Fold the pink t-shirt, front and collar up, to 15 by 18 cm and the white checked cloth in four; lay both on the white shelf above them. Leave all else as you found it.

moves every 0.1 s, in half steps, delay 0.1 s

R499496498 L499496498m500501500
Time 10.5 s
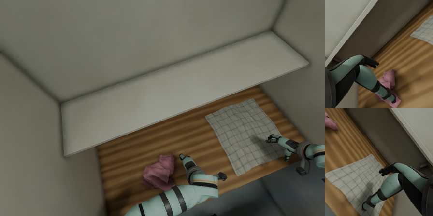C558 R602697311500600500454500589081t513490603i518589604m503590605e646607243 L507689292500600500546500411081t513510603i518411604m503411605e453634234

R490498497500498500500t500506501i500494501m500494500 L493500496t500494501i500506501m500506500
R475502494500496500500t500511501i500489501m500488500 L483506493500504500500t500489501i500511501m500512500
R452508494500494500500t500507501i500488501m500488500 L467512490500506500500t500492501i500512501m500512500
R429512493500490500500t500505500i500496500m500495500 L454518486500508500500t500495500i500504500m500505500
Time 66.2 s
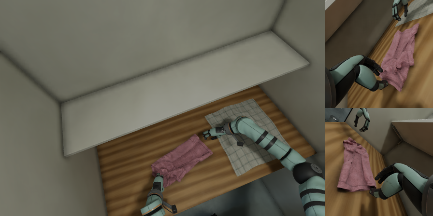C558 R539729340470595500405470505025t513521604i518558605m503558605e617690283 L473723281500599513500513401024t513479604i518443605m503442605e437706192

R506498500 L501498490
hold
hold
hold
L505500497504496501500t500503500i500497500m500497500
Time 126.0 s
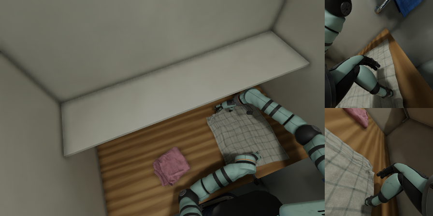C558 R569738386493599511400493504066t512499604i518575608m503579606e634688322 L589737309501600500418501443066t513500604i518422605m503421606e506716266

R551510513502484498500t501501500i500503497 L548510525502520500500
R543514511502486498500 L540512520500518500500e525472533
R526518505502490498500 L525520511500514498500e507472529
R510524501500492500500i500502499 L510526503500510498500e498484516
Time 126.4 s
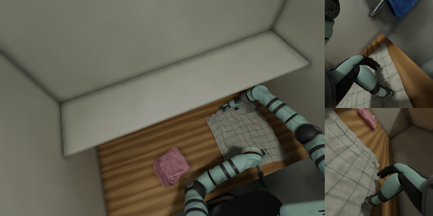C558 R578742389493599512400493493065t512500604i518577605m503579606e632688322 L598741314501600500411501454066t513500604i518422605m503421606e511710273

R500524498500496500500 L500524500
R498520496 L498518498
R499510494 L498510498
R500500496
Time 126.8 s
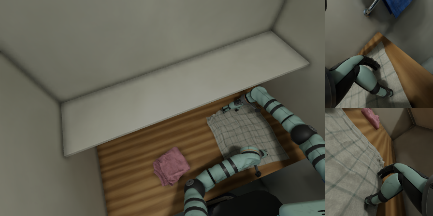C558 R578747389492599511401493492066t513500604i518578605m503579606e629688322 L598746314501600500410501456066t513500604i518422605m503421606e511710272

hold
hold
L498496498500502500500
hold
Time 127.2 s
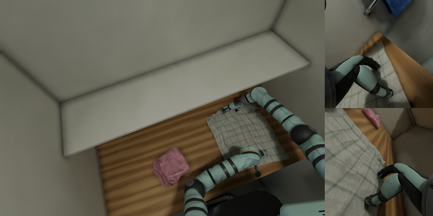C558 R579747389492599511401493492066t513500604i518578605m503579606e629688322 L598746314501600500410501457066t513500604i518422605m503421606e511710273

hold
R499494494
hold
hold
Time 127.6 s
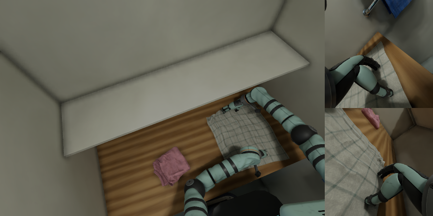C558 R579746389492599511401493492066t513500604i518578605m503579606e629688322 L598746314501600500410501457066t513500604i518422605m503421606e511710273

hold
R498498498 L500498498
R498500498 L500500498
R498500496 L498500498
R498502496
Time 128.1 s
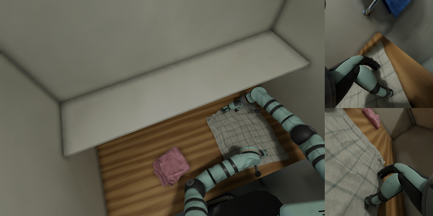C558 R578747389492599511401493492066t513500604i518578605m503579606e629688322 L598747314501600500410501457066t513500604i518422605m503421606e511710273

R500504498 L498500496
hold
L500500500
hold
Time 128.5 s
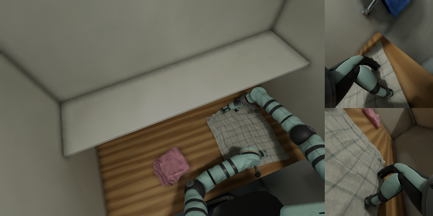C558 R578747389493599511401494492066t513500604i518578605m503579606e628688322 L598747314501600500410501457066t513500604i518422605m503421606e511710272

hold
L498498500
hold
Rt500500501 Lm500501499
L500498498
R500504496500500500500 L500500498
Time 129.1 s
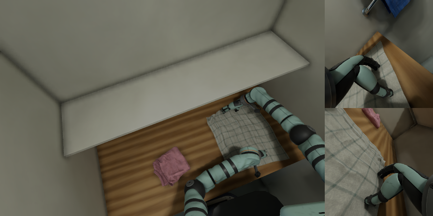C558 R578747389493599512400494492066t513500605i518578605m503579606e627688322 L598747314501600500410501457066t513500604i518422605m504422605e511710272

R500504496500500498500
R500502496500500498500 L500502500
R500502496500500498500 L500504500
Rt500500499 Lm500499501
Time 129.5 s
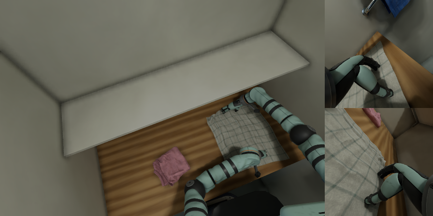C558 R578747389496599512400497492066t512500605i518578605m503579606e628688322 L598748314501600500410501457067t513501604i518422605m504422605e511710272

R500502498 L498504498
R500504498 Lt500498500m500498501
hold
Lt500498501m500498501
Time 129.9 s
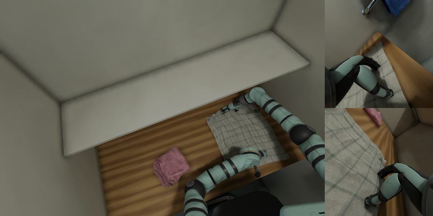C558 R578747389497599512400498492066t512500604i518578605m503579606e627688322 L598747314501600500410501457066t513501604i518422605m503422605e511710272

Lm500498501
hold
R500504498 L498504500
Rt501500501
Lm500498500
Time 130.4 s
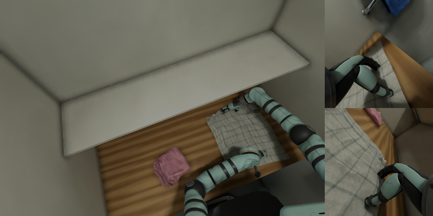C558 R578747389497599512400498492067t512500604i518578605m503579606e627688322 L598747314501600500410501457066t513500605i518422605m503422605e511710272

L500504500
Rt501501500 Lm500498500
Ri500498500m500499500 Li500503500m500500501
Rt500504500i500494500m500495500 Lt500497499i500506500m500505500
Rt500505500 L498502500i500506500
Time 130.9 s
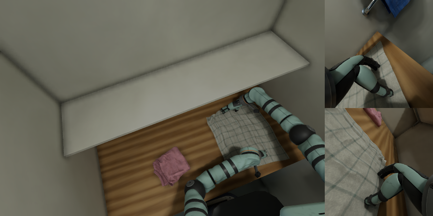C558 R578747389497599512400498492066t513500604i518577605m503579606e627688322 L598747314501600500410501457065t513500605i517423605m503421605e511710272

Rt500505500i500494500m500495500 Lt500496500i500506500m500505500
Rt500506500i500494500m500495500 Lt500494500i500506500m500505500
Rt500506500i500494500m500495499 L498502498t500494500i500505500m500505500
Rt500507500i500495500m500495499 Lt500494500i500505500m500505500
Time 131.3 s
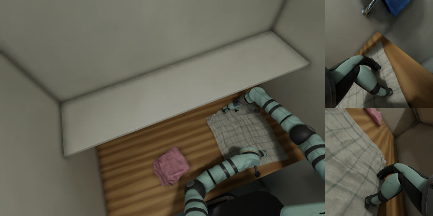C558 R579747389497599512400498492057t513501604i518570605m503572606e627688322 L598747314501600500410501457056t512497604i517431605m503426605e511710272

Rt500507500i500495500m500495500 Lt500494500i500505500m500505500
Rt500508500i500495500m500495500 Lt500494500i500505500m500505500
Ri500495500m500495500 Lt500494500i500505500m500505500
Rt501508501i500495500m500495500 Lt501494500i500505500m500505500
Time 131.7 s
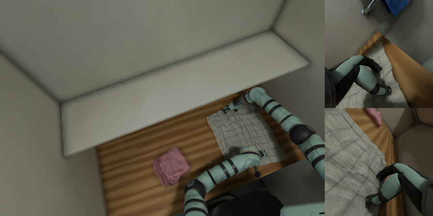C558 R578747389496599512400497492049t512504604i518566605m503566605e627688322 L598747314501600500410501457046t512493604i517437605m503431605e511710272

Ri500495500m500496500 Lt501494500i500504500m500505500
Ri500495500m500496500 Li500505500m500505500
R498504496i500495500m500496500 Lt500495500m500505500
Ri500495500m500496500 Lt500495500i500505500m500505500
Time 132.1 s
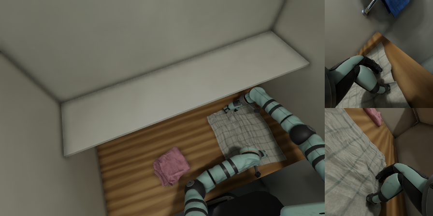C558 R579747389497599512400498492042t512506605i518561605m503560605e627688322 L598747314501600500410501457037t513488604i517442605m503437605e511710272

Ri500495500m500496500 Lt500495500i500505500m500505500
Ri500495500m500496500 Lt500495500i500505500m500505500
Rt501501500i500495500m500496500 L498500500t500495500i501505500m500505500
Ri500494500m500496500 L498502500t500495500i501505500m500505500
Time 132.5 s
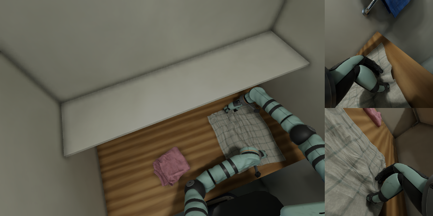C558 R578747389496599512400497492037t512507605i518557606m503555605e627688322 L598747314501600500410501457027t512484604i517446605m503443605e511710272

Ri500494500m500496500 Lt500495500i500506500m500505500
R500504496i500493500m500495500 Lt500495500i500506500m500505500
Ri500493499m500495500 Lt500495500i500506499m500505500
Ri500492499m500495500 Lt500495500i500507499m500505500
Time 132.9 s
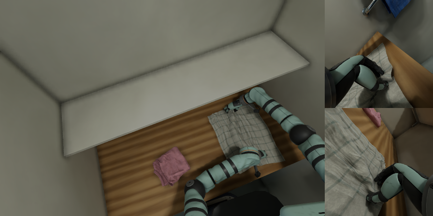C558 R578747389496599512400497492032t513506605i517552606m503550605e628688322 L598747314501600500410501457016t512479604i518452606m503449605e511710272

Ri500493499m500495500 Lt500495500m500505500
Ri500494500m500495500 Lt500495500i500504500m500505500
Ri500495500m500495500 Lt500494500i500504499m500505500
Ri500494499m500495500 Lt500494500i500504499m500505500
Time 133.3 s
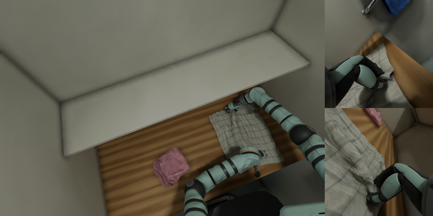C558 R578747389496599512400497492025t513507605i518544606m503544605e627688322 L598747314501600500410501457006t512475605i518458605m503455605e511710272

Ri500495498m500495500 Lt500494500m500505500
Rt501516498i499493497m500497498 L500502498t501493500m500505500
Rt502531494i498487493m501493495 Lt501494498m500502499
R500504498t504542486i497482488m501489493 Lt503480492i498512494m501507496
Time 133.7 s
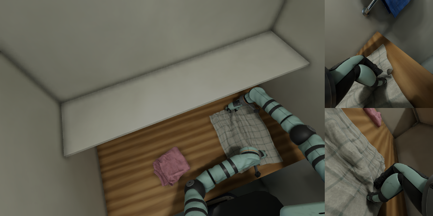C558 R578747389497599512400498492011t513512604i517534602m504538604e628688322 L598747314501600500410501457000t512472605i518460605m503460606e511710272

Rt504534487m501489495 Lt504468485i497520489m501511494
Lt506463480i496523486m502513493
Rt504532486 L498500498
Rt504533486 Lt506464480m501512492
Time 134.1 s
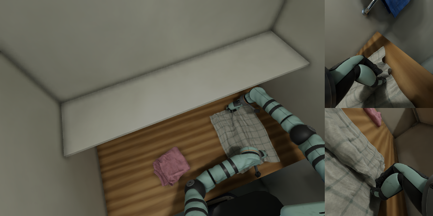C558 R579747389496599512400497492000t513522603i517533602m504533603e627688322 L598747314501600500410501457000t512470605i518460605m503461605e511710272

Ri497484489 Li496524485
Rt504534485 Lm502512492
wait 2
R496494496502500502500 L498492498
R496482496506498505500 L498480498
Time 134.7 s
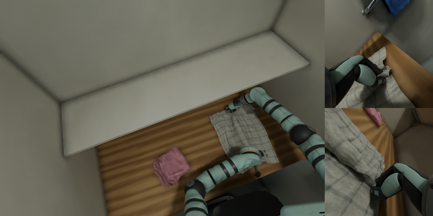C558 R579747389496599512400497492000t513523604i517534602m504534603e628688322 L598747314501600500410501457000t512470605i518460605m503461605e511710272

R496464496509498509500 L498464498
R495450491511500511500 L496452496502500498500
R493446489513498511500 L495448491
R491446489513498511500 L493450491
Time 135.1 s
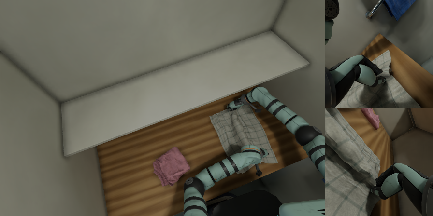C558 R577740389490598519401492491000t513523604i517534602m504534603e638690320 L598739314502600501410502457000t512469605i518460605m503461605e510708275

R487450489513498511500 L491452493500498498500
R483454488515498512500 L489454491502496496500
R479454486515496510500 L487454487502496496500
R476454481515496510500 L483454486500498496500
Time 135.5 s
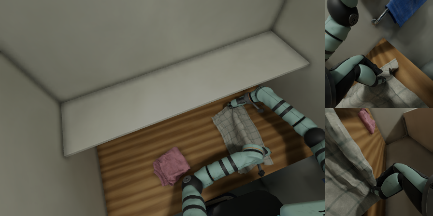C558 R574729386482594529402485488000t513523604i517534602m504534603e644691318 L596729312504600502411504455000t512469605i518460605m503461605e507706276

R476454481515498510500 L481456486500498496500e476484514
R474456481515498510500 L482456484502496496500e472474521
R474458483513496509500 L481458486502496496500e472474519
R473458485511496509500 L481458488502496496500e472472519
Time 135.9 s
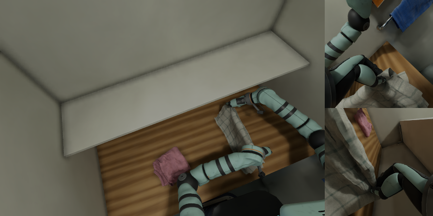C558 R569720383475588539403480484000t513523604i517534602m504534603e648691316 L592719310506600504412508453000t512469605i518460605m503461605e501702280

R472460483511496509500 L481458486502496496500e470466519
R472460483511496509500 L479460486503496494500e472474513
R472462483511496509500 L479462486501496494500e477486506
R471466485509496507500 L481464486500496496500
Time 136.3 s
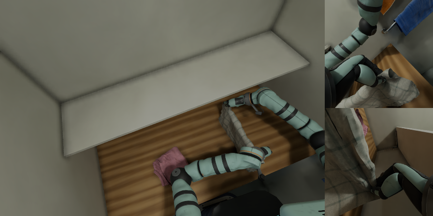C558 R563711380468583546406475479000t513523604i517534602m504534603e648692316 L588711308510599506414512451000t512469605i518460605m503461605e495696283

R477474490508496505500 L485472490502498498500
R485482492506498505500 L489482493502498498500
hold
hold
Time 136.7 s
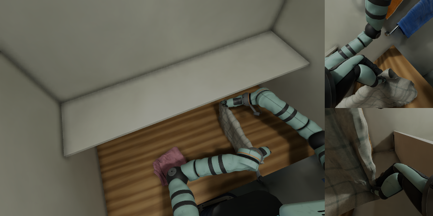C558 R558706378464579549407472476000t513523604i517534602m504534603e647692316 L585706306512599508415514449000t512469605i518460605m503461605e493695283

hold
hold
hold
hold
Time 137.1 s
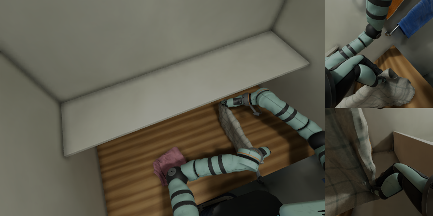C558 R558706378463579549407472476000t513523604i517534602m504534603e647692316 L585706306512599508415514449000t512469605i518460605m503461605e493695283

hold
hold
hold
hold
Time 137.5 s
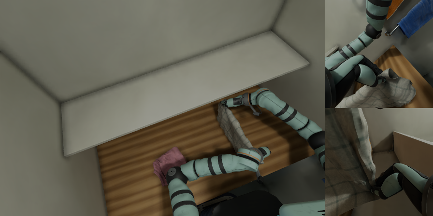C558 R558706378463579549407472476000t513523604i517534602m504534603e647692316 L585706306512599508415514449000t512469605i518460605m503461605e493695283

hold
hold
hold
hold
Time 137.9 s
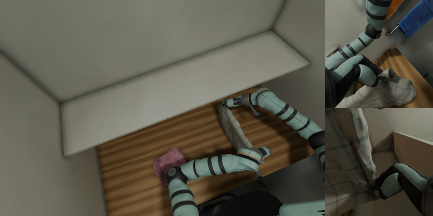C558 R558706378463579549407472476000t513523604i517534602m504534603e647692316 L585706306512599508415514449000t512469605i518460605m503461605e493695283

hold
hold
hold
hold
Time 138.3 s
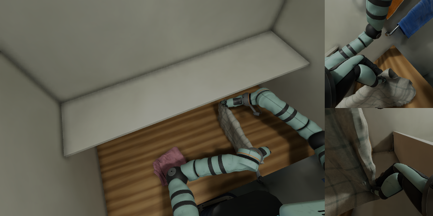C558 R558706378463579549407472476000t513523604i517534602m504534603e647692316 L585706306512599508415514449000t512469605i518460605m503461605e493695283

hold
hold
R490504497500500498500 L493502493500500498500
R481510494498500496500 L483510488500502496500
R467518488499502492500 L469520485503502494500
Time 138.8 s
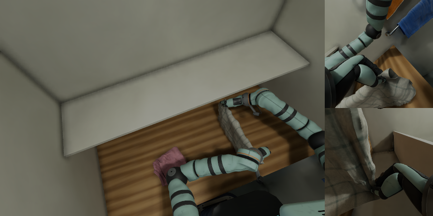C558 R557707378464580549407473476000t513523604i517534602m504534603e646692316 L584707306513599508415515449000t512469605i518460605m503461605e491697281

R457526485497504490500 L460526482505500492500
R454528483497506490500 L454530479505500492500
R454526483497506492500 L454530477505500490500
R454522481497504492500 L454526477505500490500
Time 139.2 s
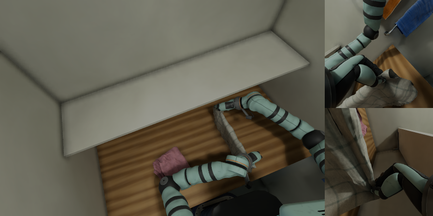C558 R548713375472583548404479480000t513523604i517534602m504534603e639693318 L576713302518598511416521451000t512469605i518460605m503461605e480704270

R454522481495504489500 L454524479505500490500
R454522481495504489500 L454526479505500490500e453524429
R454522481497504492500 L452526479505500490500e453518427
R454522481497504492500 L454526479505500490500e453510427
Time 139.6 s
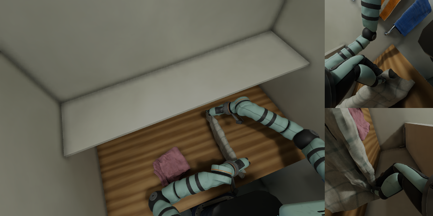C558 R538719371479587545402485484000t513523604i517534602m504534603e630694319 L566719298526595515418530452000t512469605i518460605m503461605e469709255

R454524483495504489500 L454526479505500490500e455504427
R456524483497504490500t503530487i497485490m501493495 L456528481505500490500
R457526483497502490500t504533485i497483489 L458532481507500489500
R459528484497502488500t503531487i497485490 L458534481507500489500
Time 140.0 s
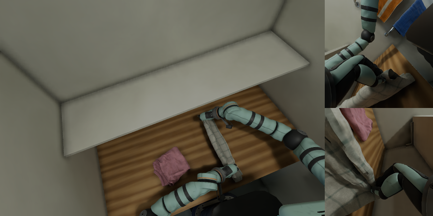C558 R528726367487589543401492487000t513523604i517534602m504534603e619694319 L556725295533592519420538453000t512469605i518460605m503461605e459709238

R459530484497504488500t503527489i498487491m501494496 L460534482505500488500
R459532484497504488500t503531487i497484490m501493496 L462534482505500488500
R459530484497504488500t503527489i497486492m501494496 L462534482507500489500
R461532484495502487500t502521493i498490494m501496497 L462534482507500487500
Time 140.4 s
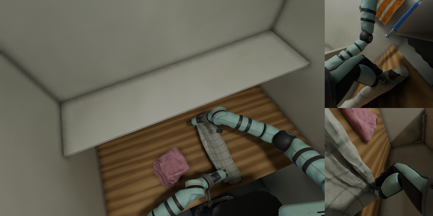C558 R519733364497591541401502489000t513524604i517534603m504535604e606692318 L546733291542588524424548456000t512469605i518460605m503461605e451703227

R463532486495502487500 L466534482508500485500
R465532486497504488500t502525491i498489493m501495497 L467532485507500487500
R467530487497504488500t502527489i497486492m501494496 L467530487507500489500
R477522490497502490500t502524491i498488493m501495497 L473522493505498490500
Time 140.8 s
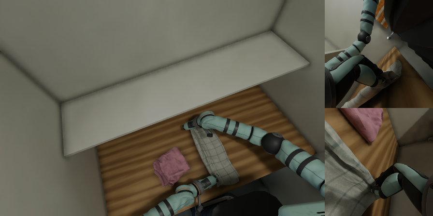C558 R511741361508592538401512492000t513524604i517535603m503535604e592690314 L538741288550581529430558459000t512469605i518460605m503461605e442688234

R489512493t503527489i497486491m501493496 L485512494503500494500e494466538
R497504494500500498500t502526489i498487492 L497504494e498486518
Rt501519494i498491495m500496498 L503498494500500500500e499494508
Rt501515495i499493496m500497498 Le502498504
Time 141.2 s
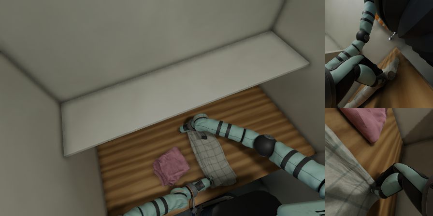C558 R508745360512592536402516492000t513524604i517535603m504535604e588688313 L535744287553579531432562460000t512469604i518460605m503462605e441683238

hold
hold
hold
hold
